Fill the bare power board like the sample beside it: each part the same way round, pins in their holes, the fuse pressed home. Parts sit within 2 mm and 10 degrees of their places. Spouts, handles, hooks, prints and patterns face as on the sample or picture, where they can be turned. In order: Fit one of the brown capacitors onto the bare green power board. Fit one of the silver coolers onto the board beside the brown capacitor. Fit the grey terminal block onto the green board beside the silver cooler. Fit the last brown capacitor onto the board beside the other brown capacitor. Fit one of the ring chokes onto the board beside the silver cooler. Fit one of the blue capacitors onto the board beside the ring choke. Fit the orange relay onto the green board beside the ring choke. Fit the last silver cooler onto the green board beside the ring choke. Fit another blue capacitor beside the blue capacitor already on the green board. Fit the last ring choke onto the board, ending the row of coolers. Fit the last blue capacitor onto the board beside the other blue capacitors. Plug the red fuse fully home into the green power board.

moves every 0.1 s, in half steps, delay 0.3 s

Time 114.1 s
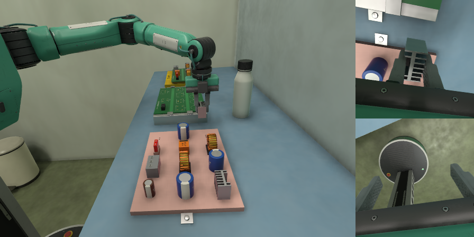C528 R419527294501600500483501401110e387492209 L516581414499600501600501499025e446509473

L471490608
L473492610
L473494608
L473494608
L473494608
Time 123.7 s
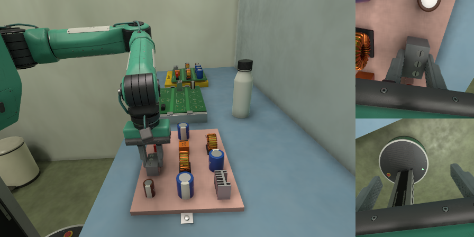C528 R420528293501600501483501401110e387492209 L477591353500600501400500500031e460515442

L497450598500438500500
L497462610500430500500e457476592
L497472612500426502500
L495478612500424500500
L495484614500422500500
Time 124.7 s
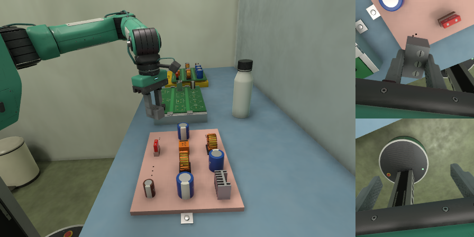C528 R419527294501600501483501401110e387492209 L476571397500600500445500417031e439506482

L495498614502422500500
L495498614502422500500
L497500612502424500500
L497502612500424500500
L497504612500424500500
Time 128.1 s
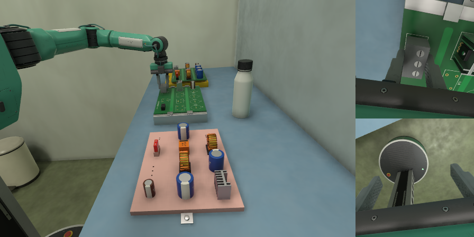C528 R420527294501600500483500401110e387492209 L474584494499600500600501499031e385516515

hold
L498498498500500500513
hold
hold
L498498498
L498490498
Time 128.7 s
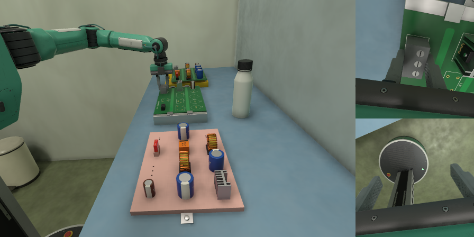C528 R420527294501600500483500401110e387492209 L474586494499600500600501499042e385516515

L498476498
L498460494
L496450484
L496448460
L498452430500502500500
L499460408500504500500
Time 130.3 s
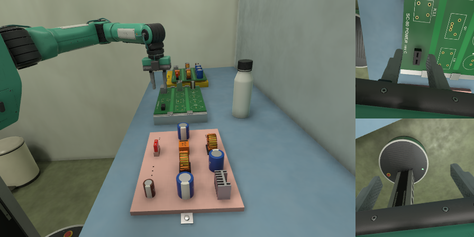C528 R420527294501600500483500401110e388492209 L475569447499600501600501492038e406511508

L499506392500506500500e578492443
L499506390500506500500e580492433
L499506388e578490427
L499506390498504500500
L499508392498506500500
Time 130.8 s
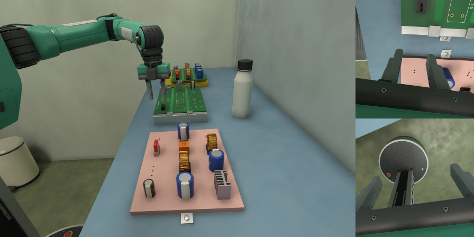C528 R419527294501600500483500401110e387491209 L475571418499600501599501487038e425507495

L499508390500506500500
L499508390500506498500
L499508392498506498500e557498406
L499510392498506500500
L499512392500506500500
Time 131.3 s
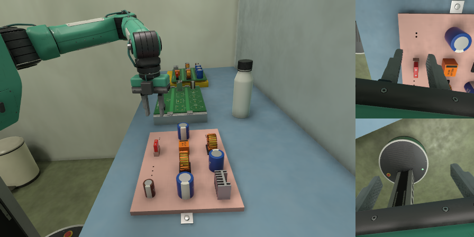C528 R420527294501600500483500401110e387491209 L476573392499600501599501483038e444505475

L499514392
L499514392498504498500
L499516394498506498500
L499520400
L499522410500504500500
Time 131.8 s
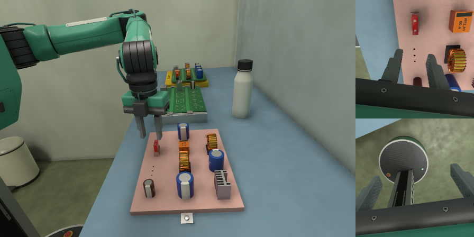C528 R419527294501600500483500401110e387491209 L476576364499600501597501478038e457506450

L498522428e511516422
L498524452e504510450
L500518476
L498510492
hold
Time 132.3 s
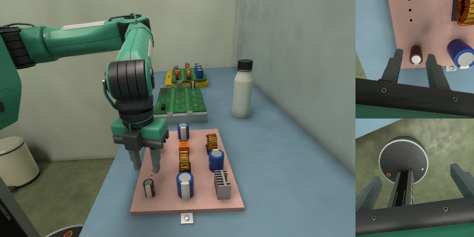C528 R419527293501600500483501401110e387491209 L477581337499600501597501474038e463510425

hold
hold
hold
hold
L500498506
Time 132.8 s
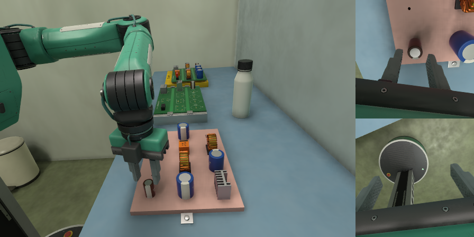C528 R419527294501600501483501401110e387491209 L477585332500600501597501474038e463511422

L500498508
hold
hold
hold
L498516502
L498532502
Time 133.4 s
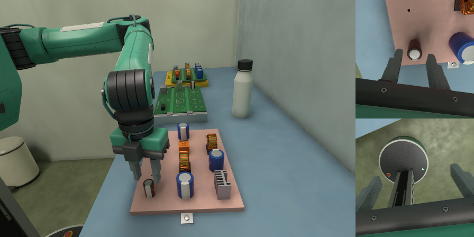C528 R419527293501600501483501401110e387491209 L477585333500600501597501474038e463511422

L496538502
L498530500
L498522502
L498512502
hold
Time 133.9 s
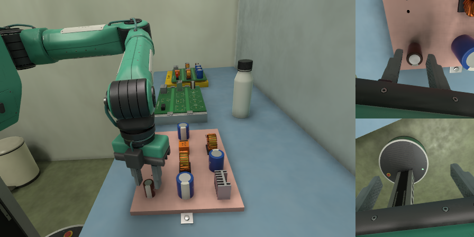C528 R419527293501600501483501401110e387491209 L477590333500600501597501474038e463514422

L498500502
L498500502500500500462
hold
hold
hold
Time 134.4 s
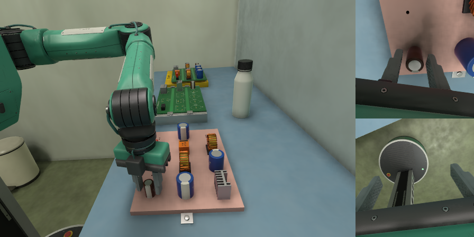C528 R419527293501600501483501401110e387491209 L477593333500600501597501474038e463516421

L498496502
L498482502
L498468506
L502456518
L506452536
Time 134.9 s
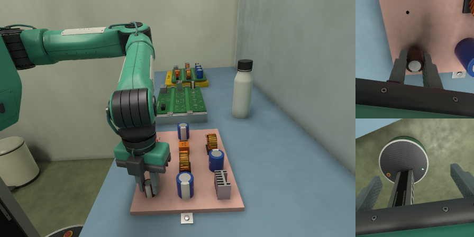C528 R419527293501600501483501401110e387491209 L477593333500600501597501474024e463516421

L514454566
L519460592
L523468608
L523476610
L525480612500500500500
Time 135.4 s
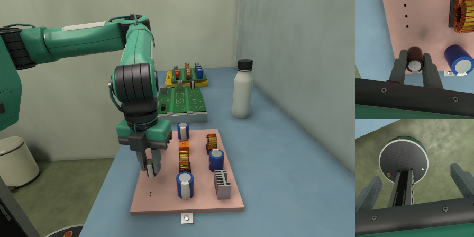C528 R419528293501600501483501401110e387491209 L479583342500600501597500474024e462511429

L525484612e467488592
L523488612
L525488612
L525490612
L525490614
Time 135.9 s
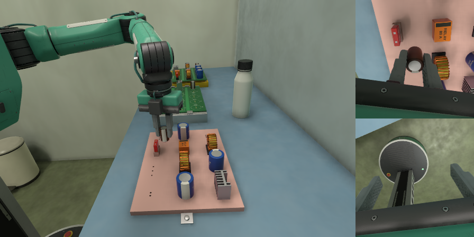C528 R420527294501600501483501401110e387491209 L486577371500600500597500474024e456507455

L525492614
L525494612e456500562
L525496612e456500556
L523496610e458502550
L523496614e456506548
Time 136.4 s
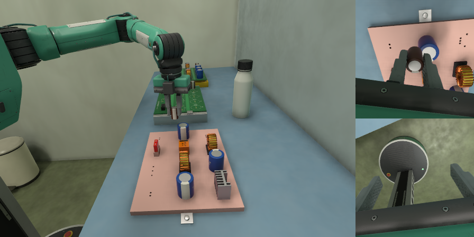C528 R420527294501600500483501401110e387491209 L493576400499600500597501474024e444508476

L523494612e460506542
L525498612e464508536
L525498610e468506530
L523502610e470508526
L523500610e476504520
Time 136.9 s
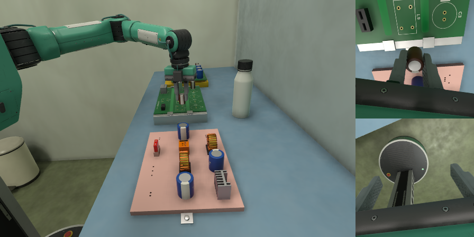C528 R420527294501600500483501401110e387491209 L499575430499600500597501474024e432508490

L525500610
L525500610
L523504610
L523508608
L523514600
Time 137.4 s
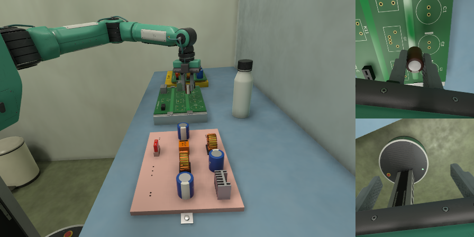C528 R420527294501600500483500401110e387491209 L505576456499600500597501474024e423510497

L519518588
L514524564
L508524540
L502514518
hold
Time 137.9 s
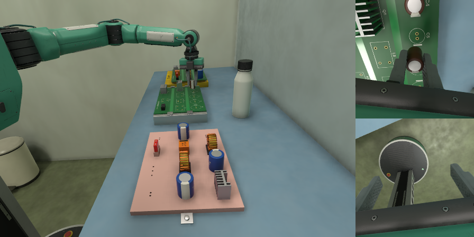C528 R420527294501600500483500401110e387491209 L512579483499600500597501474024e421512499

hold
L498496496
hold
hold
L498498496
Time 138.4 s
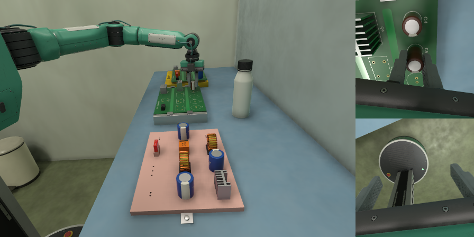C528 R419527294501600500483500401110e387491209 L513583489499600500597501474024e422514499

L496496494
L496496494
hold
L498496498
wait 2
L498498498
L498500498e506492494
L498506498e510498494
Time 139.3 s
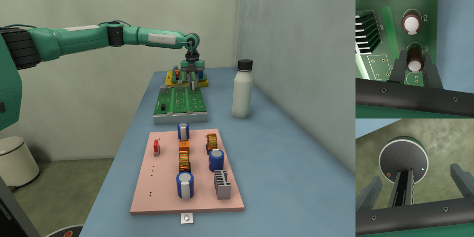C528 R420527294501600500483500401110e387491209 L513583488499600500597501474024e422514498

L498510498e508502494
L498512498
L498506498
hold
hold
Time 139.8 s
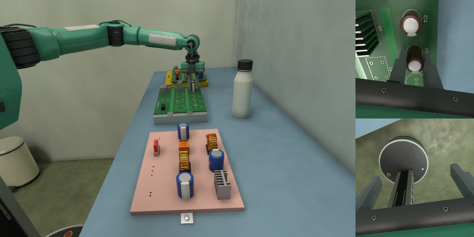C528 R420527294501600500483500401110e387491209 L513585488499600500597501474024e422513498

L498498498
hold
L498498498500500500513
hold
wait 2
L496492500
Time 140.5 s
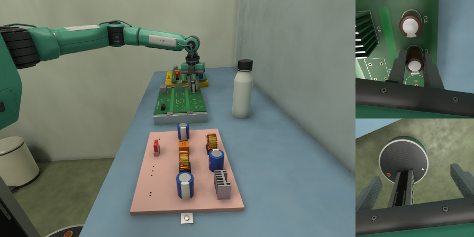C528 R420527294501600500483500401110e387491209 L513586488499600500597501474036e423514498

L496480500
L498466496
L498452488
L498444474
L500442448500498500500
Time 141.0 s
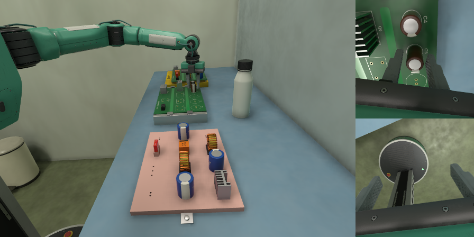C528 R420527294501600500483500401110e387491209 L513584488499600500597501474037e422513498

L503448420500494500500
L503462402500492500500
L503474394500492500500
L503484388500494500500e536486468
L503490388500494500505
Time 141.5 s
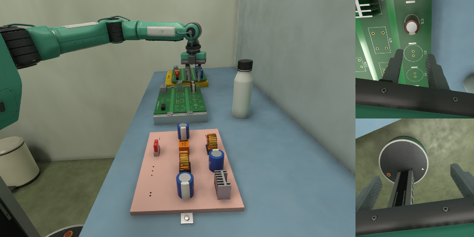C528 R419527294501600500483500401110e387491209 L514572478499600500597501476037e423510497

L503494388500492500500
L503498388500492500500
L505502388500492500500
L505504388498492500500
L503504388498492500500e548496442
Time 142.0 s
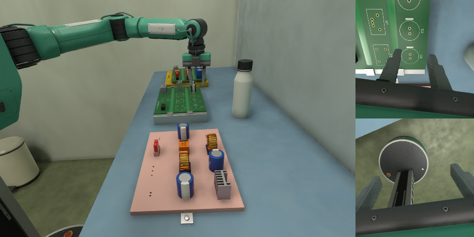C528 R420527294501600500483500401110e387491209 L516568450499600501598501482042e432507490

L503506388500494500500e546492438
L503506388500494500500
L505508390500492500500
L505510390500492500500
L503512392500492498500
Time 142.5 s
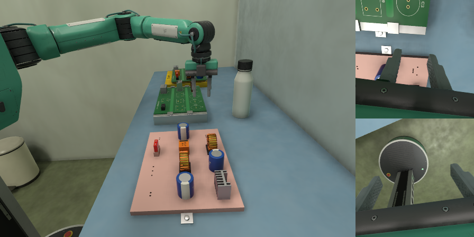C528 R420527294501600500483500401110e387491209 L517570421499600501599501489042e443506476

L503514392498492498500
L503518394498494500500
L503522402500494500500
L503526416
L500526440
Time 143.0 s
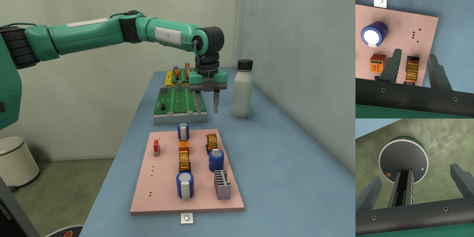C528 R420527294501600500483500401110e387491209 L519574390499600501600501497042e454507458

L500524466498498500500
L498514488
L498504498
hold
hold
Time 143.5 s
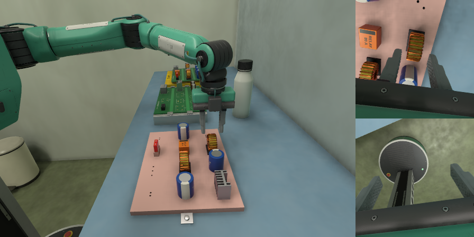C528 R420528293501600501483501401110e387491209 L520580373499600501600501500042e460511443

hold
hold
L498498504
L496498506
hold
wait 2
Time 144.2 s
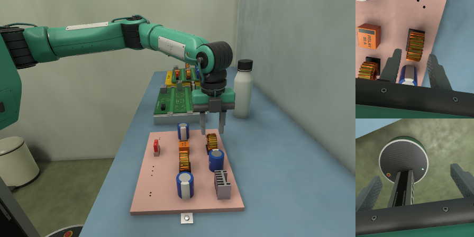C528 R420527294501600500483501401110e387491209 L520581373499600500600501500042e460511442

L500514502502500498500
L500532502
L498542500
L498542500
L498536500
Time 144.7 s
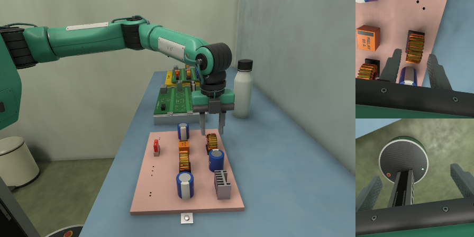C528 R419527294501600500483501401110e387491209 L520583373500600501600500500042e460512443

L498526502e502508490
L498516502e504506488
L498510502
hold
hold
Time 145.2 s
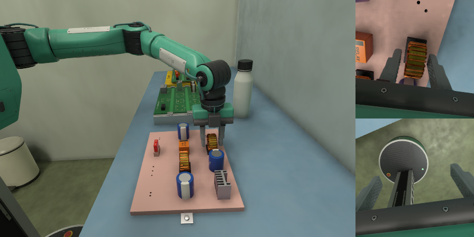C528 R420527294501600500483501401110e387491209 L520592373500600501600500500042e460516441

L498498502500500500460
L498498502500500500460
L498498500500500500462
hold
L498494500
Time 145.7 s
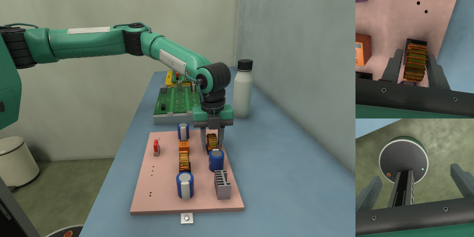C528 R420527294501600500483501401110e387491209 L520594373500600501600500500028e460517441

L498482502
L496468504
L494460518
L490458536
L484460564
L477464590
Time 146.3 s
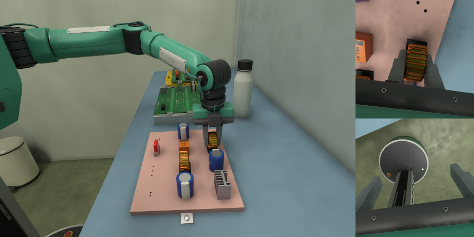C528 R420527294501600500483501401110e387491209 L520592373500600501600500500026e460515442

L473474606
L473478610
L473484610
L473486608
L471488608e452490572
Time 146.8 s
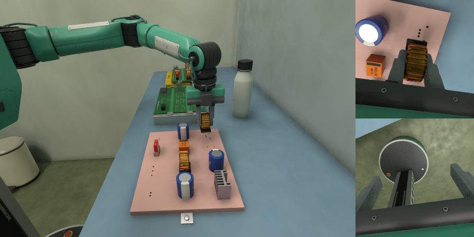C528 R419527294501600501483501401110e387491209 L516582391500600501600500500026e454510458

L471488610
L471488608
L473488610
L473492608
L473494608
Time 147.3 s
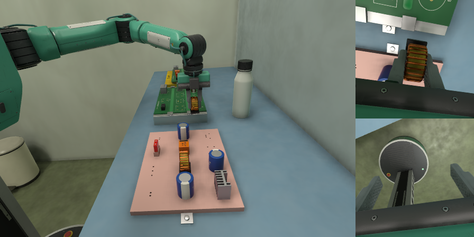C528 R420528294501600500483501401110e387492209 L509579419500600501600500500026e441508480

L473494608
L473496608500500500500
L471498608e442502542
L471502606
L475506598500500500500
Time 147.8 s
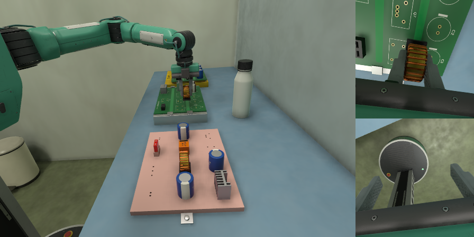C528 R420527294501600500483501401110e387491209 L503577448500600501600500500026e424510496

L477514586
L484518562
L490522538
L494514514
hold
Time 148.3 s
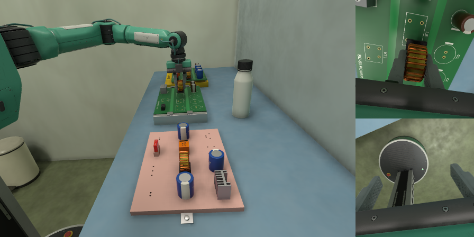C528 R419527294500600500483500401110e387491209 L497579472499600500600501500026e410512506

hold
hold
L498496500
hold
hold
L498498496
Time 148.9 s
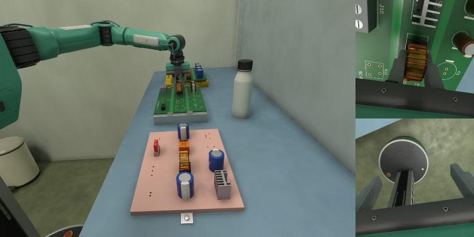C528 R420527294501600500483500401110e387491209 L495583480499600500600501500026e407513507

L498502496
L498506496
L498508498
L498508498
L498506498
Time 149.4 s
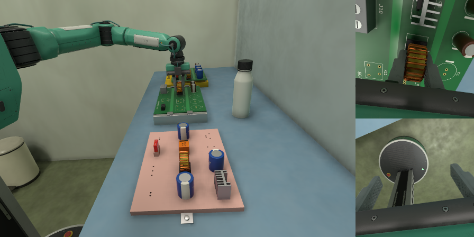C528 R420527294501600500483500401110e387491209 L495584480499600500600501500026e408513507

hold
hold
L496498498500500500513
hold
hold
L498498500
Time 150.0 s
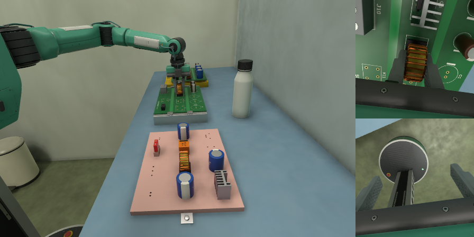C528 R420527294501600500483500401110e387491209 L495586480499600500600501500026e408514507

L498494500
L498482498
L498468498
L498450498
L496436496
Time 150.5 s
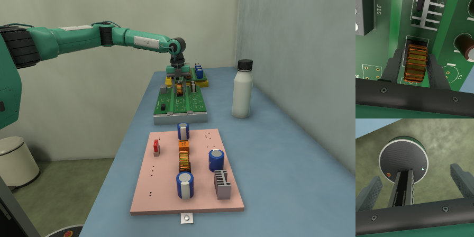C528 R420527294501600500483500401110e387491209 L495586480499600500600501500039e408514507

L496416490
L498402482e508476494
L498398468
L498402452500502500514
L498420434
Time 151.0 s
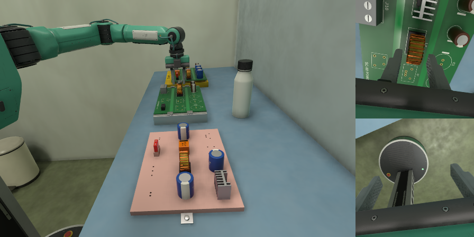C528 R420527294501600500483500401110e387491209 L495572479499600500600501500039e407512507

L501440420
L501466406
L501486396
L499508394e548482466
L501522396
